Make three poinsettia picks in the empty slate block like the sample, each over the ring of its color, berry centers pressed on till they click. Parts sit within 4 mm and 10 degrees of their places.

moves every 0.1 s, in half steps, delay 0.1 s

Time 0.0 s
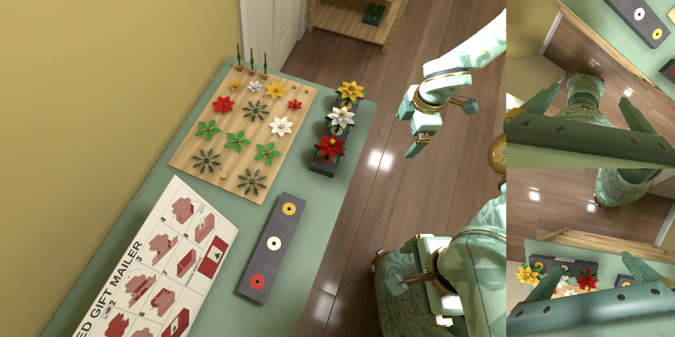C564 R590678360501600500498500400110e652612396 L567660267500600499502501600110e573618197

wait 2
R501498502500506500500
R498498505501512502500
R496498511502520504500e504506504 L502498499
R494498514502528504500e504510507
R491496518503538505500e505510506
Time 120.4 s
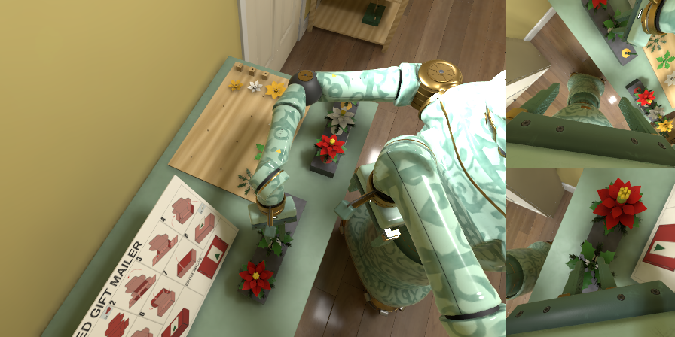C564 R506713303508593463402500480026e527665391 L551660301500600500476501597110e575618235

R498450519
R496434531
R495438554500504500500
R496454578498508498500
R497476595496512499500
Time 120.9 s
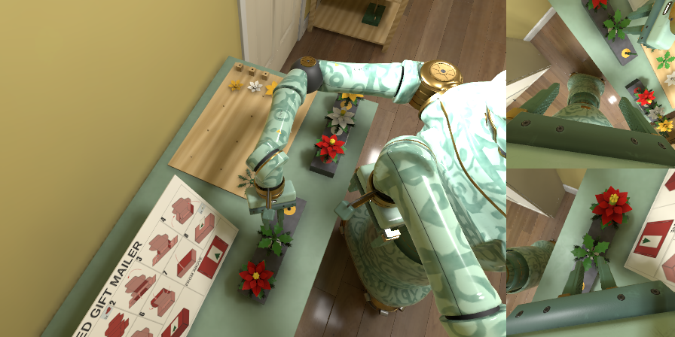C564 R505700311507593463402500481026e528658398 L551660301500600500476500597110e575618235

R499496600496512499500
R501510602498512498500
R503512602498514498500
R505516603498514498500
R507518603496514499500
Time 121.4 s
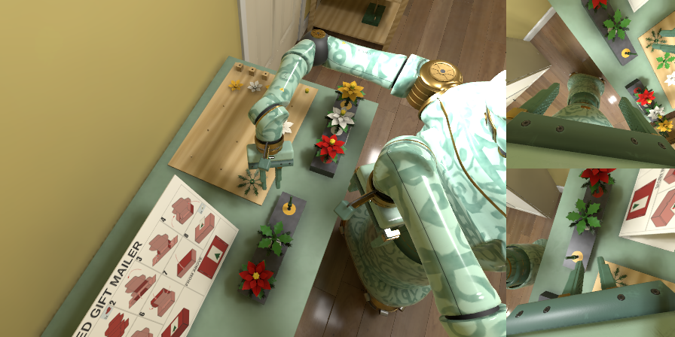C564 R505698337503591459400500493026e537659423 L551660301501600500476500597110e575618235

R509520600496512499500
R511522600498512500500
R513524599498512500500
R513526599496512501500
R516530597496512499500
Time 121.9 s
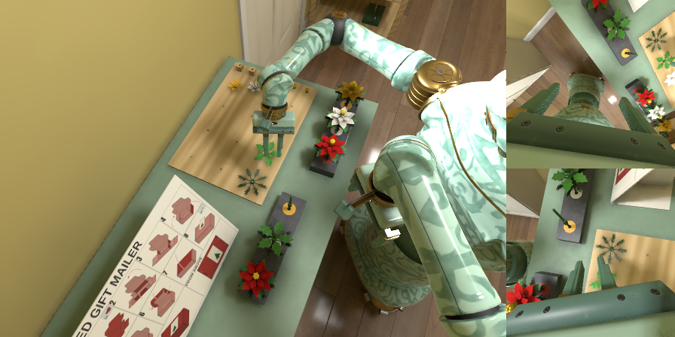C564 R507704365497590456400500505026e555662444 L551660301501600500476500597110e575618235

R518532596498512498500
R520532594498512500500
R520534594498512500500
R522536594498512500500
R523538591498512500500
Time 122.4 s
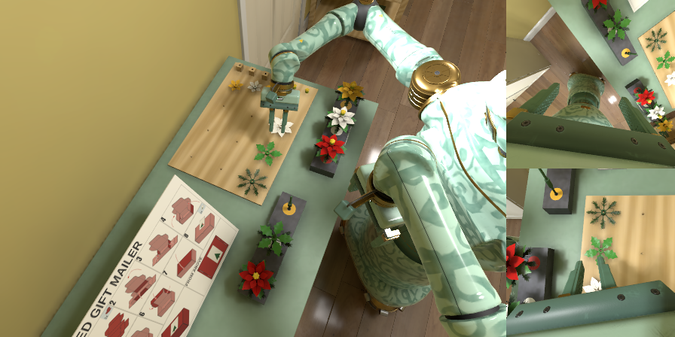C564 R511713391492588453401500517026e575660457 L551660301501600500476500597110e575618235

R522536585498510500500
R520532575498510500500
R515524554498508500500
R509514533
R505506515
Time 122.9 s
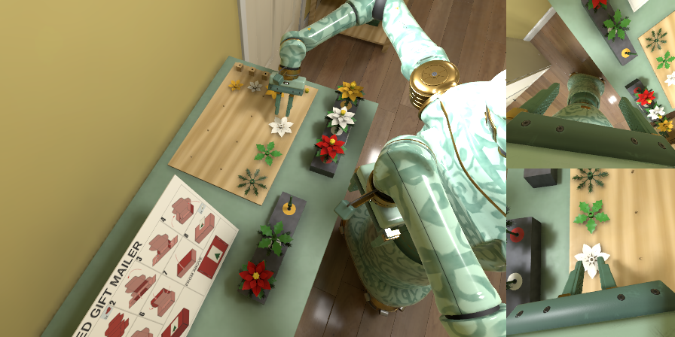C564 R516722412487587452404500526026e589656461 L551660301500600500476500597110e575618235

hold
hold
hold
R498508490
R496518480
